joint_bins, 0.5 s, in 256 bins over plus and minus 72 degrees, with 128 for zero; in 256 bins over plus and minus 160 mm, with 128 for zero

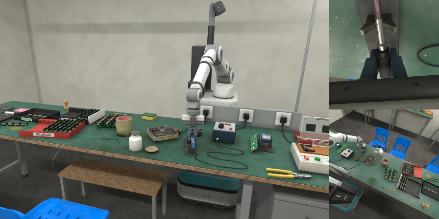R joints 101 57 71 7 41 -28, -64 -708 63, 4 -22 -98, 98 21 -1, 19. Torso joints 466. Base. Camera 103 -1832 569, -26 92 -30, 96 27 0

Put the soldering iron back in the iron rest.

128 132 127 129 124 127 1 128 128 128 128
